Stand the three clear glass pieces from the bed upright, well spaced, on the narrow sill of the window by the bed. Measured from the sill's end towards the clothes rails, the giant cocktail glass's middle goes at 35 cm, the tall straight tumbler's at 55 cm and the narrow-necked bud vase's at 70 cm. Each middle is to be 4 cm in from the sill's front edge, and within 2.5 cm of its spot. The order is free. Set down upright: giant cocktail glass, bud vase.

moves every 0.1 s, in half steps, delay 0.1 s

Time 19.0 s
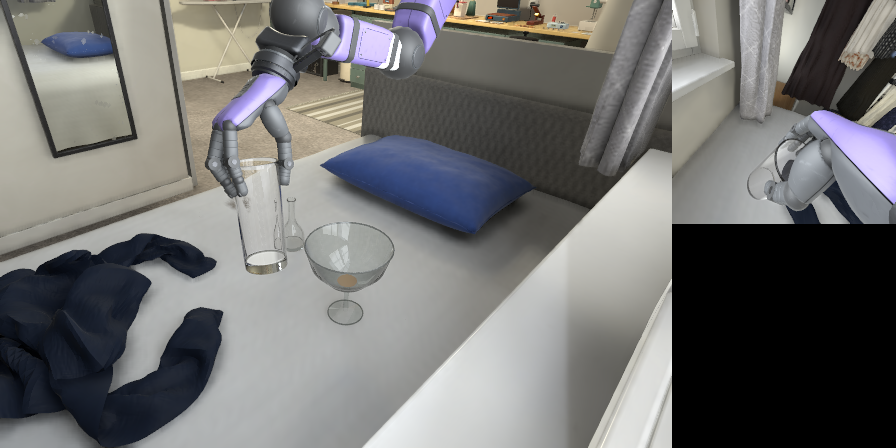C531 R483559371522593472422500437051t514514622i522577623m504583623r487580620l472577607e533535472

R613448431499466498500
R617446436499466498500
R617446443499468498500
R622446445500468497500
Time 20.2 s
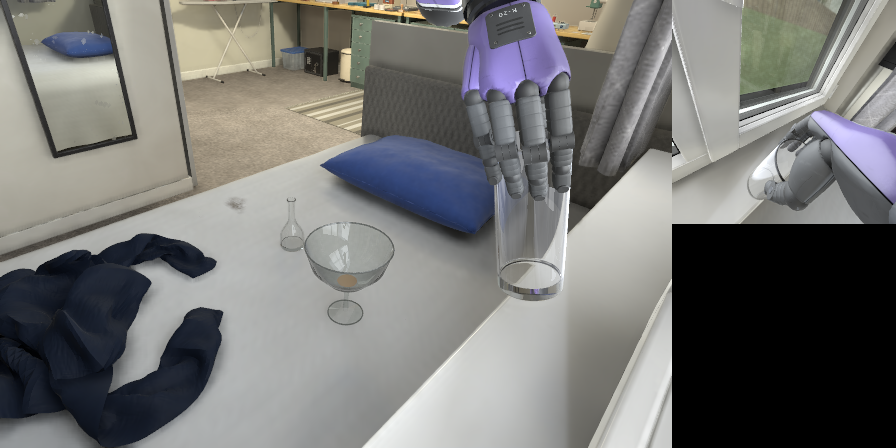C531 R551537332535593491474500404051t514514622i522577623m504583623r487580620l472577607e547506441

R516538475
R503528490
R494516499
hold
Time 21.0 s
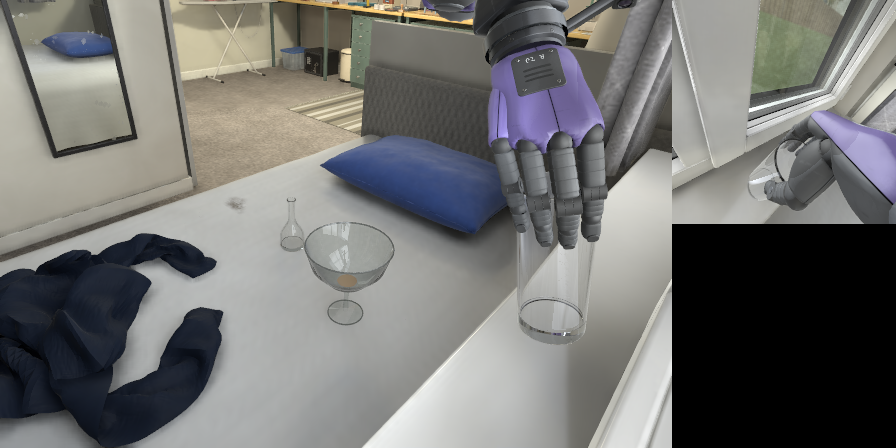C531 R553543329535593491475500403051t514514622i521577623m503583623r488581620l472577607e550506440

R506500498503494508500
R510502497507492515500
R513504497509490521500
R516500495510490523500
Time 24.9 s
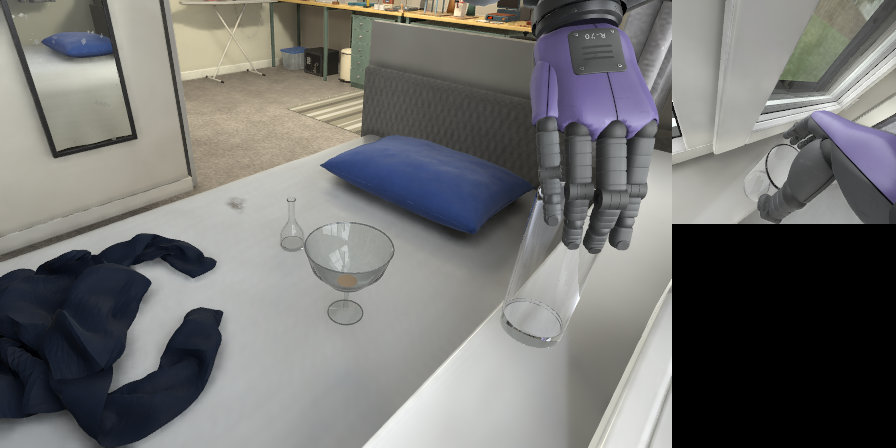C531 R554537328515599503485505401084t515498622i521597621m504597623r488597620l472597601e556498436

R492460499
R496480501
hold
hold
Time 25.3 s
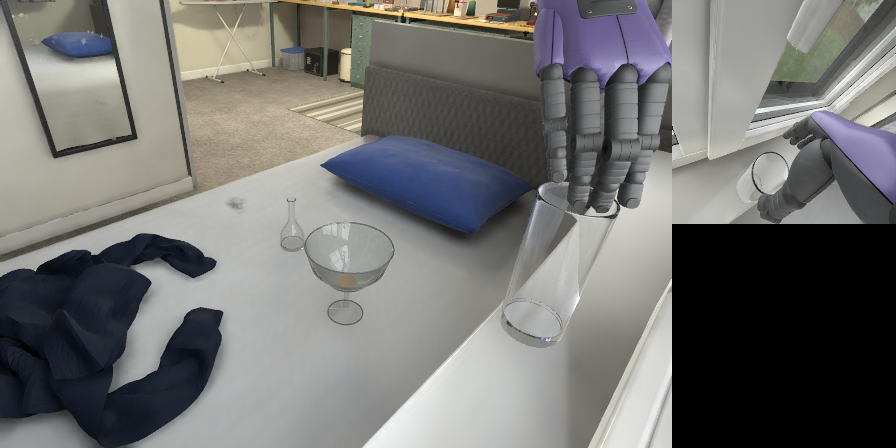C531 R553532328515599503485505401084t515498622i521597621m504597623r488597620l472597601e555494435

hold
R488502504504502499500t500496500i500503499m500503500r500504499l500502499
R470506510512504499500t500493500i500505498m500506500r500504500l500504498
R446508521521510494500
R428514535526514491500r500503500
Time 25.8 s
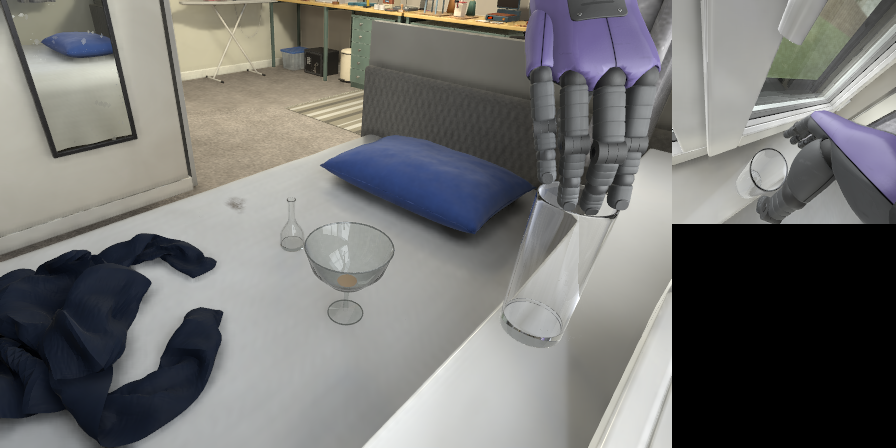C531 R549533330516598508483510402093t515493622i521601620m504602623r488601620l472599600e552488434

R414528546524520489500r500503500
R406544549521526489500
R404558546516530491500
R406564539508532494500
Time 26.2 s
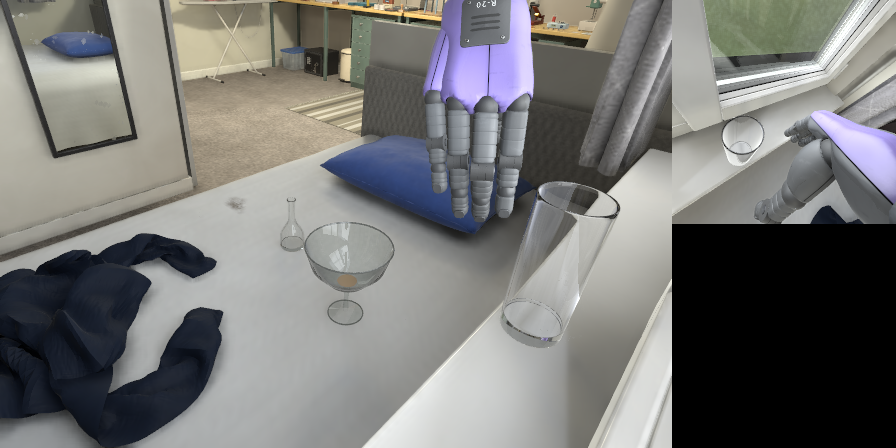C531 R532539339526594520470528409093t515492622i521602620m504603623r488604620l472600599e542476435

R411580535504532495500
R413582528499534496500
R414578523495534496500
R416586529492534499500
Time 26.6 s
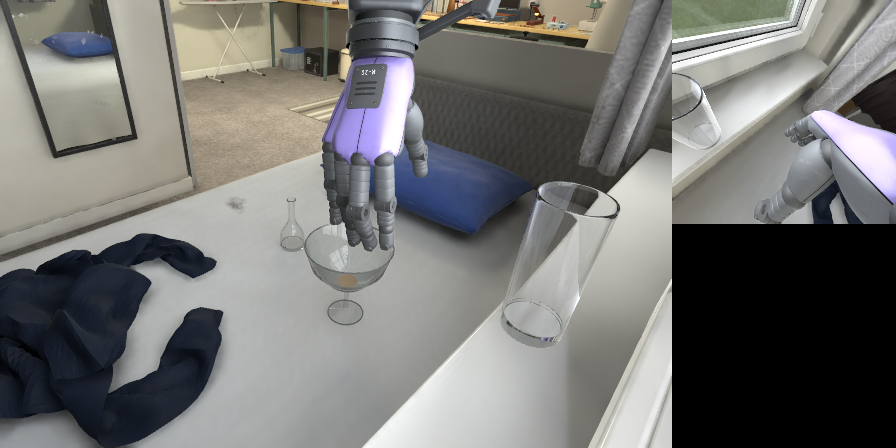C531 R514554345534593515450531419093t515492622i521602620m504603623r488604620l472600599e535487440

R420584534491534502500
R422584539491534502500
R426580544490534500500
R424580553490534500500
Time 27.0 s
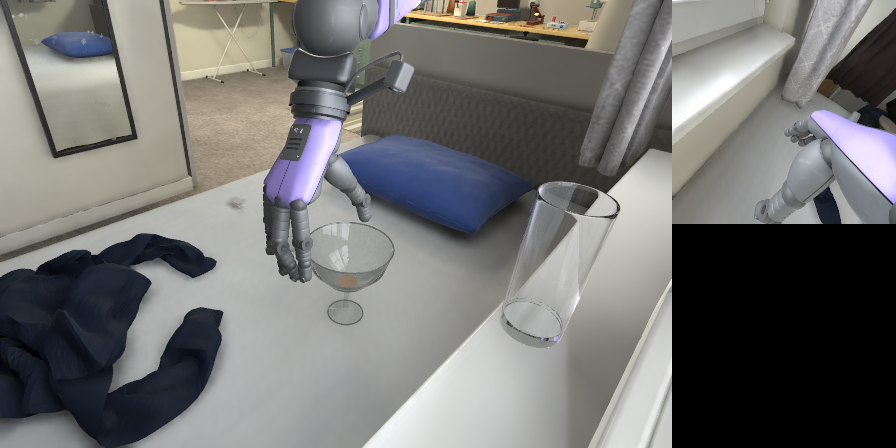C531 R498571352536593501432527431093t515492622i521602620m504603623r488604620l472600599e532506448

R431580561491534502500
R433574567490534503500
R437572573490534503500
R441570581491534502500
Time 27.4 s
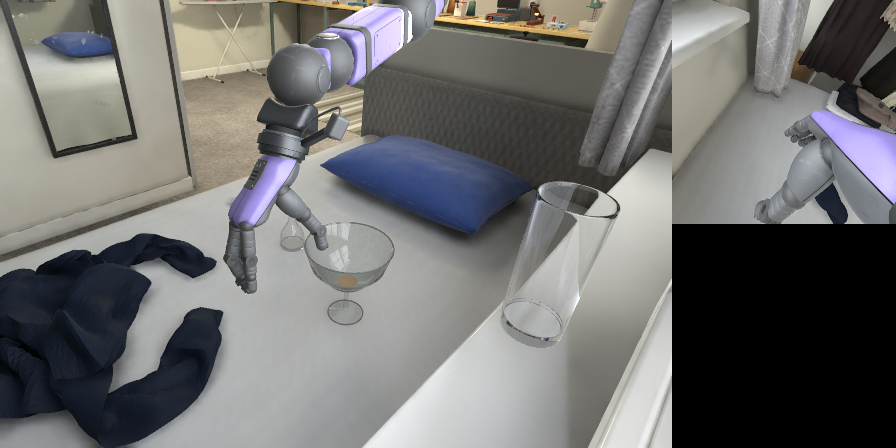C531 R484587364534593486418522448093t515492622i521602620m504603623r488604620l472600599e532524460

R446564584492534503500
R449562592491534504500
R456560597491534504500
R458554600491534504500
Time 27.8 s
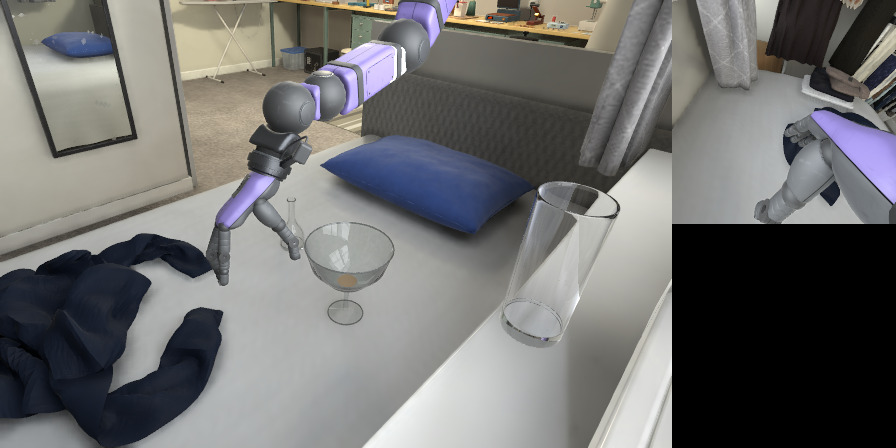C531 R473600381527592473407517468093t515492622i521602620m504603623r488604620l472600599e535538474

R463548604491534504500
R470546609491534504500
R475542612491534504500
R482536612492532506500
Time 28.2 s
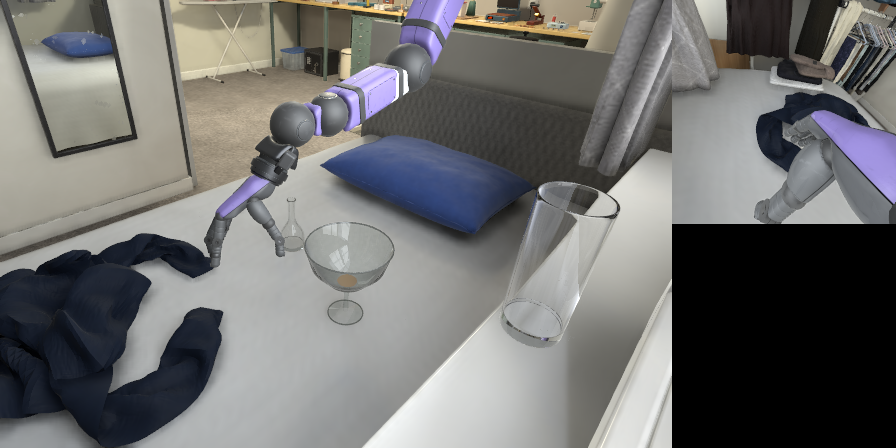C531 R465610403516591462401513490093t515492622i521602620m504603623r488604620l472600599e542549488

R487530615492532506500
R491526617494532505500
R497522618494532505500
R501518617492532506500
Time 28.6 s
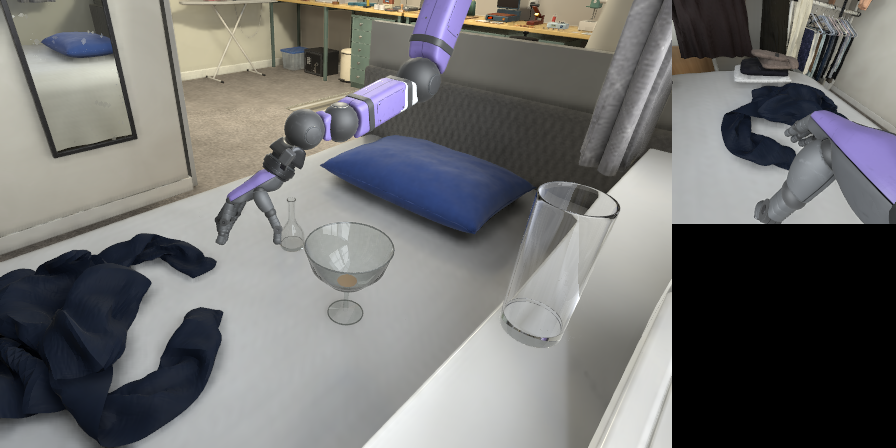C531 R462616426503589455401510512093t515492622i521602620m504603623r488604620l472600599e553557502

R509514621493532508500
R514508620493532508500
R517502618495530506500
R521498617495530506500
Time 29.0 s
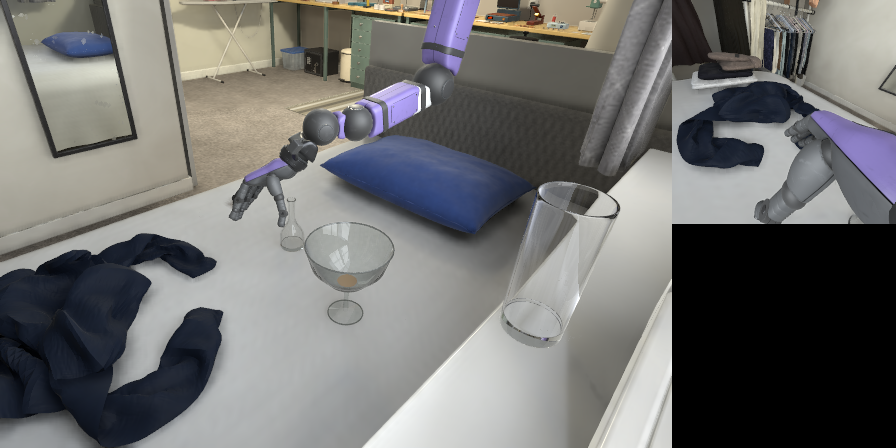C531 R463618450488586451406506533093t515492622i521602620m504603623r488604620l472600599e565561515

R526494616496530508500
R530494615494530509500
R533494613494530509500
R538496612496530508500
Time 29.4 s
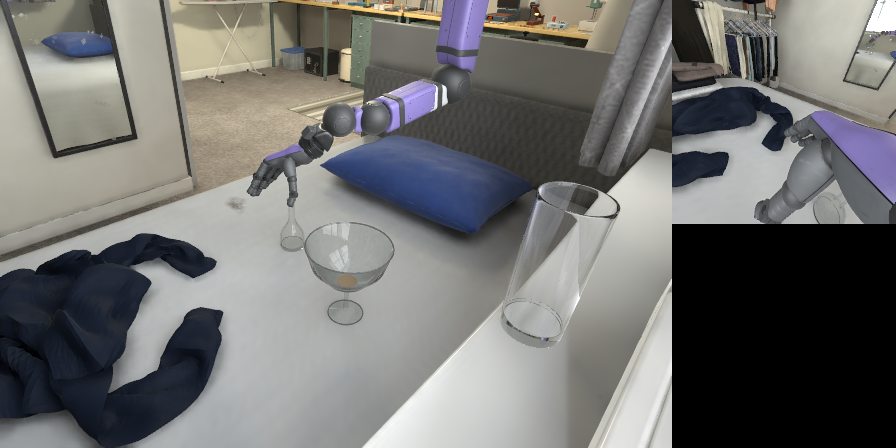C531 R468616474473583452415503552093t515492622i521602620m504603623r488604620l472600599e579562526

R539502611496530508500
R539512606496528508500
R532532581496524508500
R523550553496516505500
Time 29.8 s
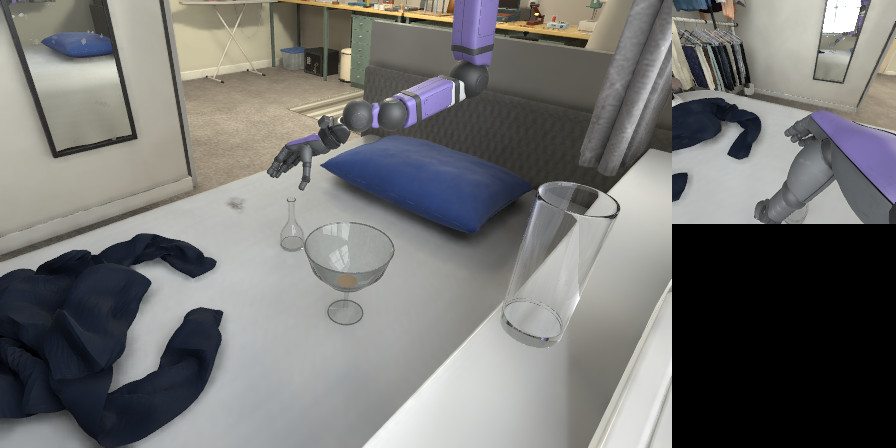C531 R475617496459580456427500568093t515492622i521602620m504603623r488604620l472600599e591560532

R511552524497508502500
R506540508498504501500
R500522497
hold
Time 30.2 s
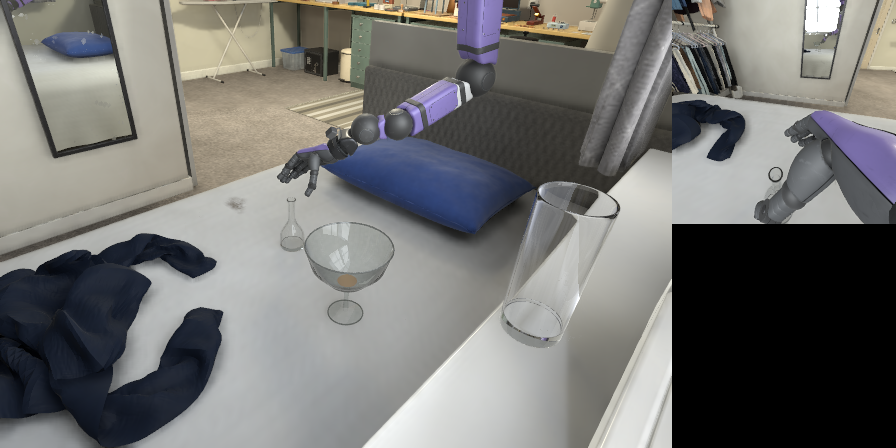C531 R477626501455578457431500572093t515492622i521602620m504603623r488604620l472600599e591560532

hold
hold
R499514498t500506500i500496501m500495500r500496500l500497502
R499534498
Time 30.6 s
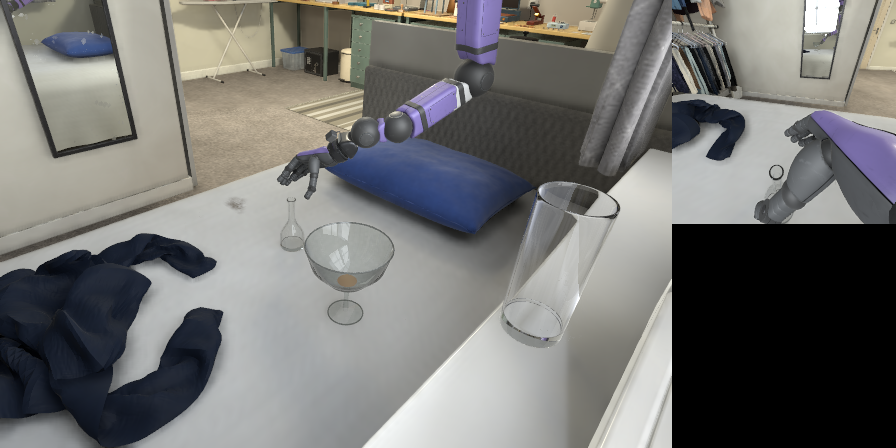C531 R477628501455579458431500572093t515493622i521601620m504602623r488603620l472600600e591560532

R499560498t500505500m500495500r500496499l500497502
R497578500i500500501r500497499
R496592498i500501500
R495596496499500498500i500499500
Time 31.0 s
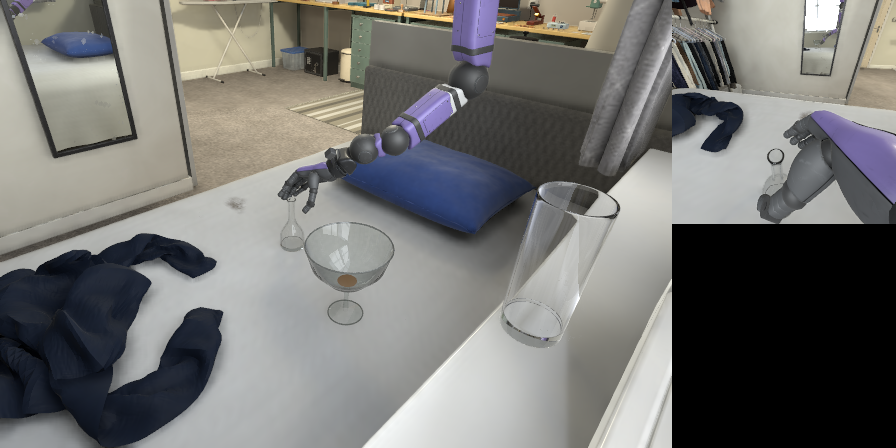C531 R477643501455579458431500572085t515498622i521599621m504597623r488598619l472597601e585561528

R496592495t500502500i500501500
R496580495t500507501i500499500m500498500
R498566497t500499500m500499500
R498552497t500498500
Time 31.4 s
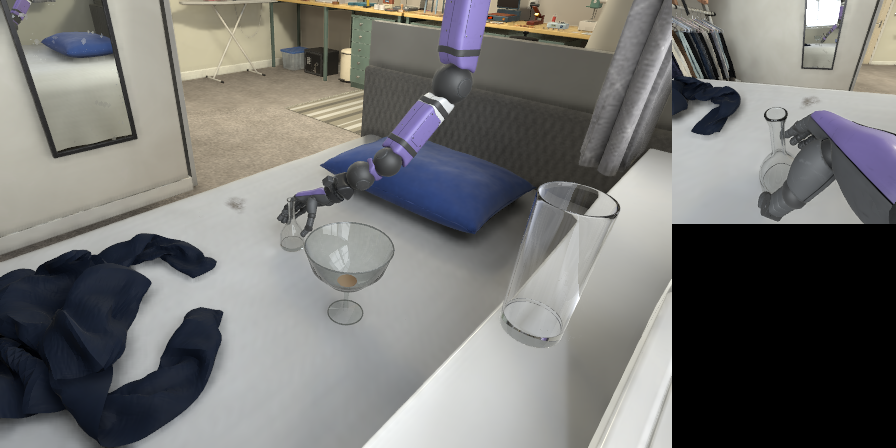C531 R476659500455578457431500572080t515502622i521598621m504596623r488598619l472596601e572562521

R499538498m500501500
R500526500i500499501
R500514500
hold
